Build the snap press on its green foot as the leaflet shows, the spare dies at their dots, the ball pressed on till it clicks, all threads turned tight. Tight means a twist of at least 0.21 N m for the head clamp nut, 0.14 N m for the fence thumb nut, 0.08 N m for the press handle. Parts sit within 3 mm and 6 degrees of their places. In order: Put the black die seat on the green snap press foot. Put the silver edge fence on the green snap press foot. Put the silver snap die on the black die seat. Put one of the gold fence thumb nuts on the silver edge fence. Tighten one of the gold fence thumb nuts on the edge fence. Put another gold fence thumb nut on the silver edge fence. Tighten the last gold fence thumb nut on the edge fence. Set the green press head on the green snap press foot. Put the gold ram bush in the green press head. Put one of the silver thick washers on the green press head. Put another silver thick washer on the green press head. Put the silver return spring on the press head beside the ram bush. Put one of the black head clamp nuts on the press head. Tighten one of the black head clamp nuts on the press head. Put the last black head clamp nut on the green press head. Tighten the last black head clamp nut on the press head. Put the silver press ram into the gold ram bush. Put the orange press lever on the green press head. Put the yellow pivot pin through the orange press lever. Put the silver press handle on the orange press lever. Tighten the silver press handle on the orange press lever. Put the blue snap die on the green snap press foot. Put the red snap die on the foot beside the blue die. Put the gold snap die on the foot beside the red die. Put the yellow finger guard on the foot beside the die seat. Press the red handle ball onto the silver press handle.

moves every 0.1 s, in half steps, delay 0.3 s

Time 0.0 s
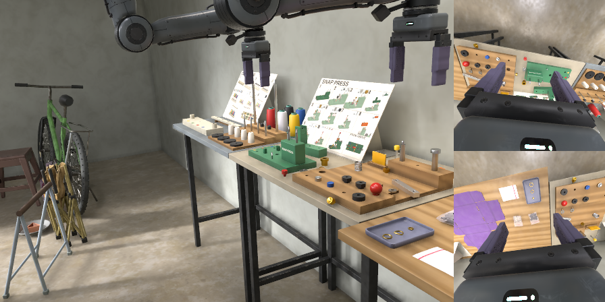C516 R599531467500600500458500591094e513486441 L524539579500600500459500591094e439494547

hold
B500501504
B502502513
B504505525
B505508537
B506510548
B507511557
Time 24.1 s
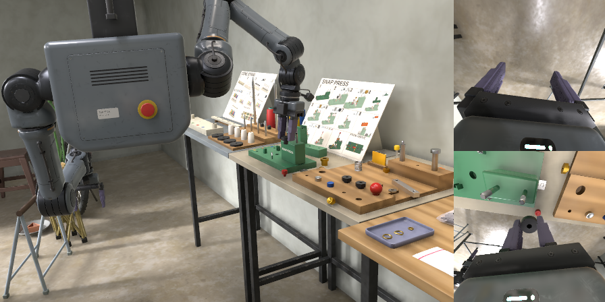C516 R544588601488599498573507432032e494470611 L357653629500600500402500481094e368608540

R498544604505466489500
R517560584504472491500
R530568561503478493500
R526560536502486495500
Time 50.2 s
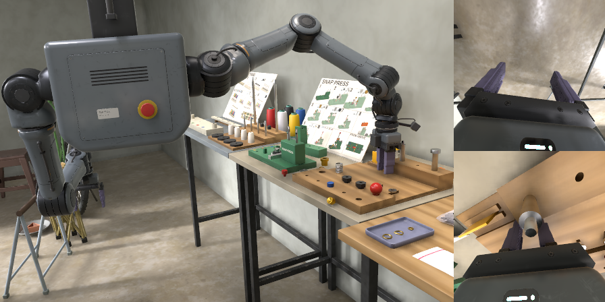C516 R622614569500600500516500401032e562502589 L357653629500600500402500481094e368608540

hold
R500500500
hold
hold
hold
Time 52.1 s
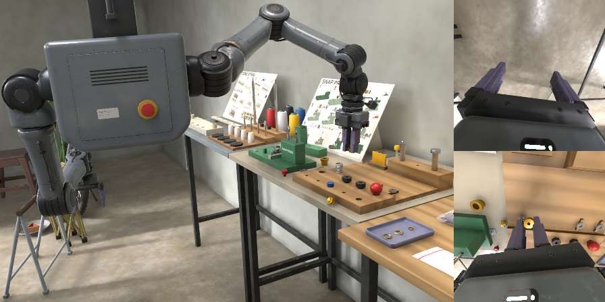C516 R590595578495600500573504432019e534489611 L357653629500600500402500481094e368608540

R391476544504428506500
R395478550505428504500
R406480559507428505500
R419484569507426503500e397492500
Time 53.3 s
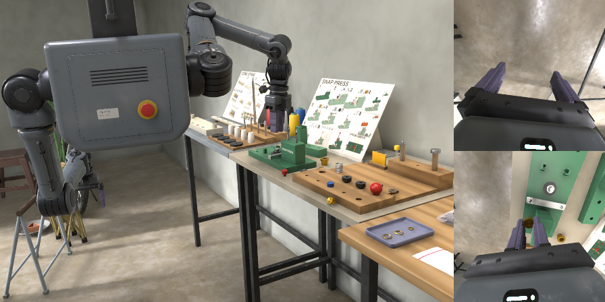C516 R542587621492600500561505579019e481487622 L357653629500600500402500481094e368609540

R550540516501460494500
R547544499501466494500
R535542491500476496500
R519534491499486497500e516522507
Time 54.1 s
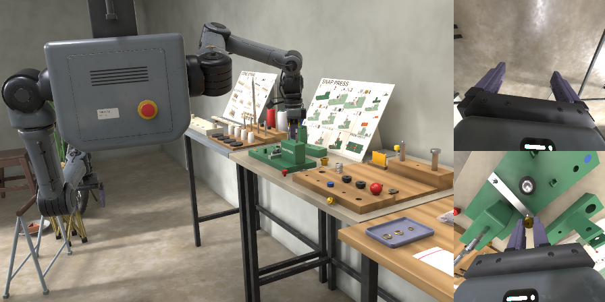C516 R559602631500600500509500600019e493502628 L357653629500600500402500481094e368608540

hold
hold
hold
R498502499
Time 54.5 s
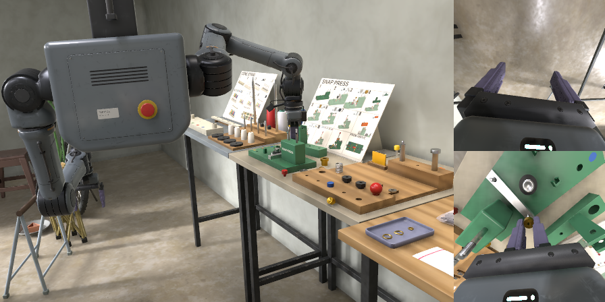C516 R559603631500600500510500600019e493502628 L357653629500600500402500481094e368608540

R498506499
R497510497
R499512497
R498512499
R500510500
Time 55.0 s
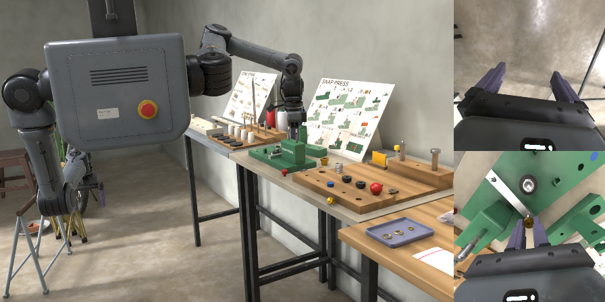C516 R559604631500600500510500600019e493503629 L357653629500600500402500481094e368608540

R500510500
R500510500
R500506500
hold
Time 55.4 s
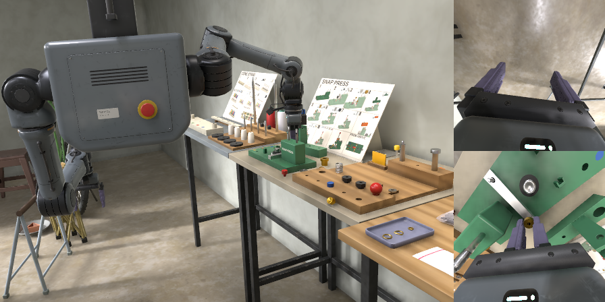C516 R559607631500600500510500600019e493504629 L357653629500600500402500481094e368608540

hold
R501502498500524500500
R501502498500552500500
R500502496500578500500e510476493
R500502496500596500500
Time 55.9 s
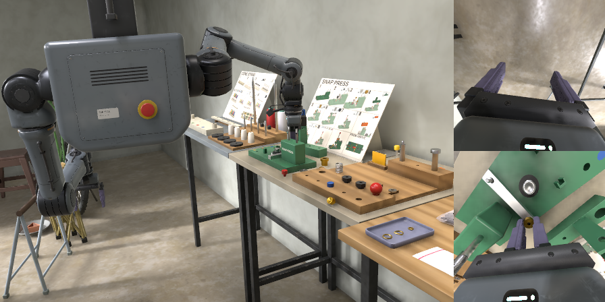C516 R559607631500600500512500599019e493504629 L357653629500600500402500481094e368608540

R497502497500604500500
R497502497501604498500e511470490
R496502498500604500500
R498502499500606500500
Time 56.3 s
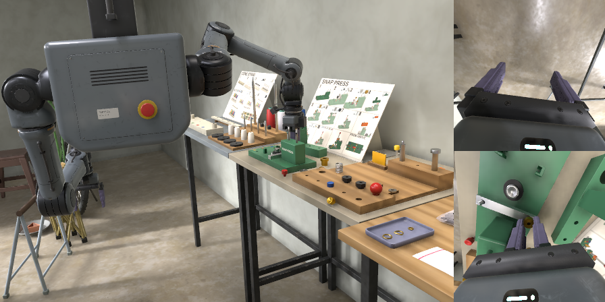C516 R558607630500600500568500573019e495499627 L357653629500600500402500481094e368608540

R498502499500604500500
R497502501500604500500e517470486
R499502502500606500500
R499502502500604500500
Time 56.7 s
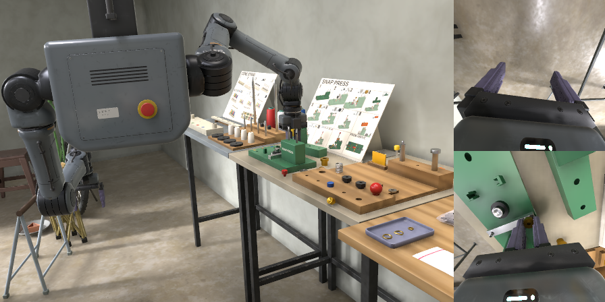C516 R558607630500600500600500501019e498492625 L357653629500600500402500481094e368608540

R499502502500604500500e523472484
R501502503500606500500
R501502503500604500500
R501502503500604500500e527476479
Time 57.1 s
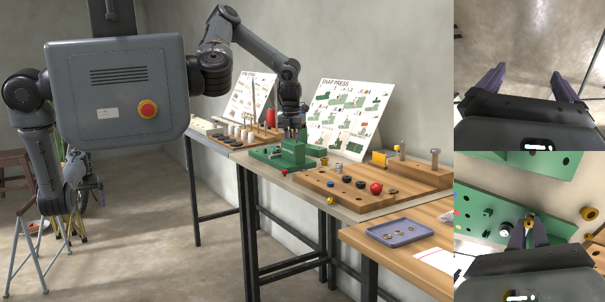C516 R557607630500600500570500429019e502486621 L357653629500600500402500481094e368608540

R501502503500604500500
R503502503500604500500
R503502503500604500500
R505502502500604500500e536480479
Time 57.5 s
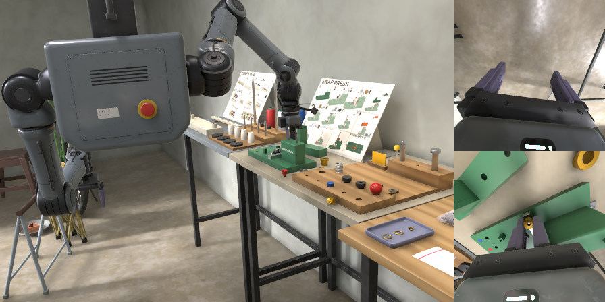C516 R556607631500600500497500400018e508480617 L357653630500600500402500481094e368609540

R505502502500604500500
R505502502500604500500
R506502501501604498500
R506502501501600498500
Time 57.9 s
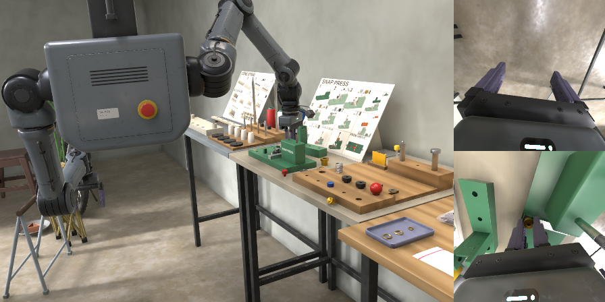C516 R557607632500600500426500433018e515476612 L357653630500600500402500481094e368608540

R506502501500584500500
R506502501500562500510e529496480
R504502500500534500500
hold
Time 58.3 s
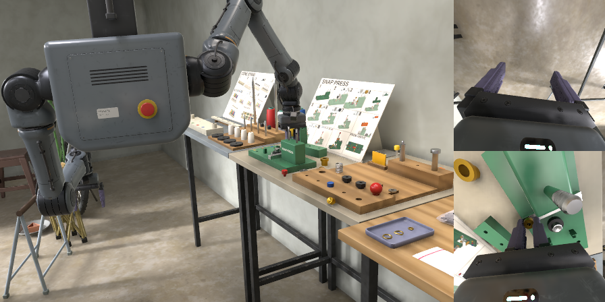C516 R558607632500600500400500504018e521474608 L357653629500600500402500481094e368608540

hold
hold
R499500497
R497498492500496500500
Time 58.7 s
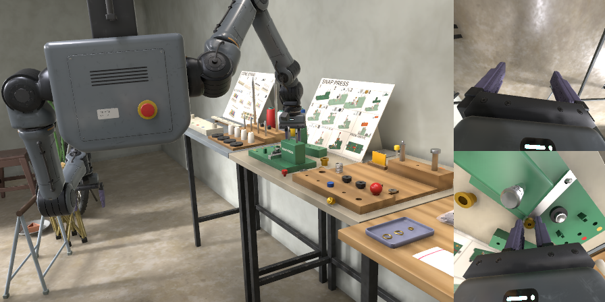C516 R558608632500600500403500526028e524473606 L357653629500600500402500481094e368609540

R498494495500476500500
R499488497500452500500
R501488498500428500500
R500490500500408500500
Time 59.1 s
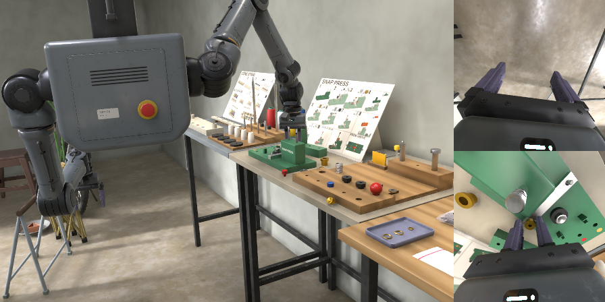C516 R558607631500600500402500522028e523473606 L357653629500600500402500481094e368608540

R500496500500402500500
R500500500500400500500
R499500502500400500500
R500500500500400500500e476514520
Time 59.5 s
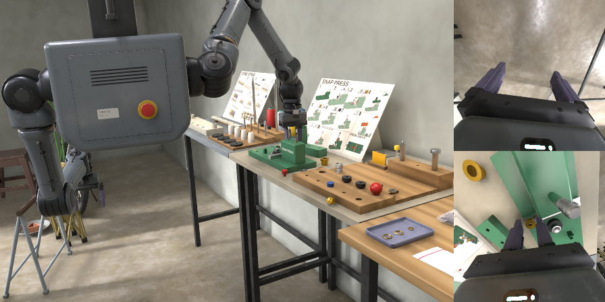C516 R558605631500600500407500463028e516474610 L357653629500600500402500481094e368608540

R500500500500400500500
R500500500500400500500
R500502500500400500500
R500502500500400500500
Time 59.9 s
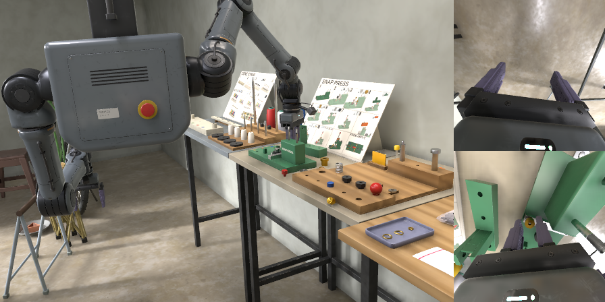C516 R558605631500600500460500408028e509478615 L357653629500600500402500481094e368608540

R500500500500400500500e480522515
R500500500500400500500
R501500498500400500500
R500500500500400500500
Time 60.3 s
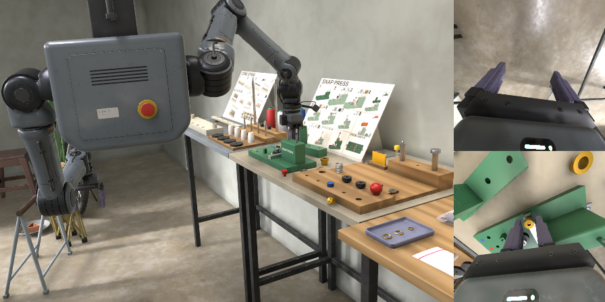C516 R558605631500600500536500407028e504483619 L357653629500600500402500481094e368608540

R499500502500402500500e483524514
R500500500500400500500
R500502500500400500500
R500502500500400500500
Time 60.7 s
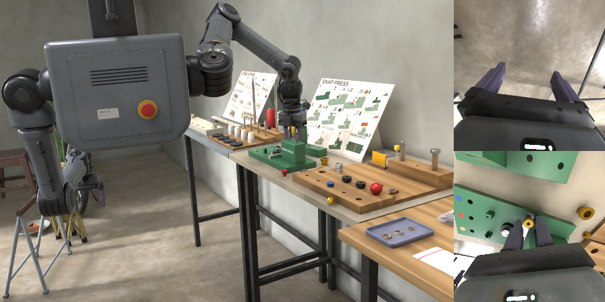C516 R558605631500600500591500458028e499489623 L357653629500600500402500481094e368608540

R500500500500400500500e489524510
R500500500500400500500
R502500501500400500500
R500502500500400500500
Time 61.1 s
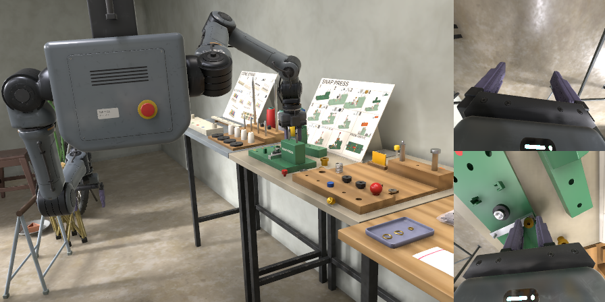C516 R558605631500600500594499534028e495495626 L357653629500600500402500481094e368608540

R500500500500400500500e492526508
R500500500498400499500
R500500500498400499500
R500502500500400500500e493524506
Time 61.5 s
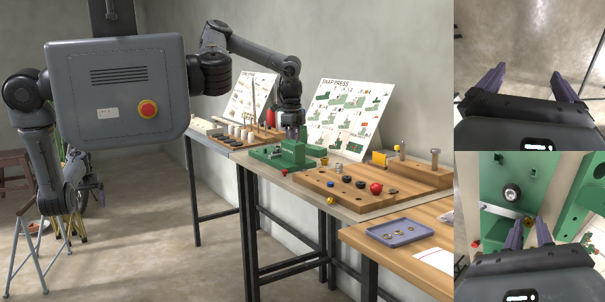C516 R558605631500600501543499590028e492501628 L357653629500600500402500481094e368608540

R498506499499400502500
R501510498500404500500
R500514500500420500500
R500512500500440500471e504508502
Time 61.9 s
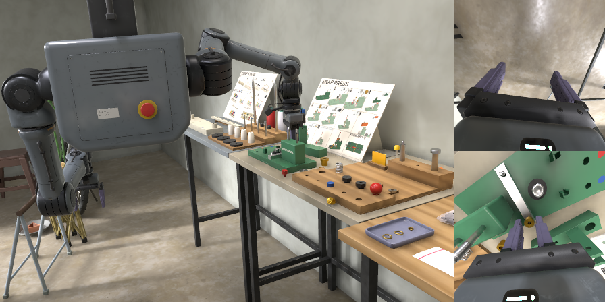C516 R558606631500600500468500595028e490508630 L357653629500600500402500481094e368608540

R500506500500468500500e507494499
hold
hold
R500500500
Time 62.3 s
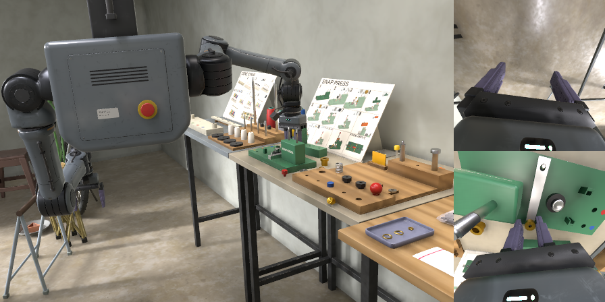C516 R558608631500600500423500564028e490511630 L357653629500600500402500481094e368608540

hold
hold
hold
R503500499500524500500
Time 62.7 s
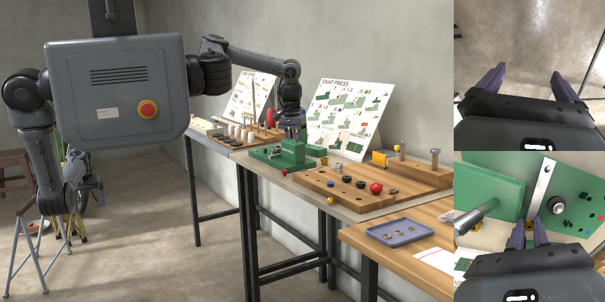C516 R558608631500600500422500563020e490511630 L357653629500600500402500481094e368608540

R503500499500550500500
R503500499500574500500e506478496
R503500499500592500500
R503500499500598500500e514472493
R503500499500600500500
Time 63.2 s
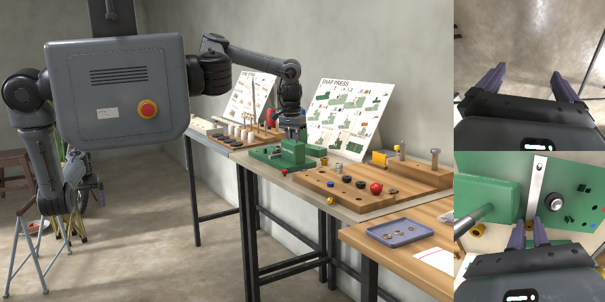C516 R558608631500600500441500581020e491508630 L357653629500600500402500481094e368608540

R503500499500600500500
R503500499500600500500e515470491
R503500499500602500500
R503500499500602500500
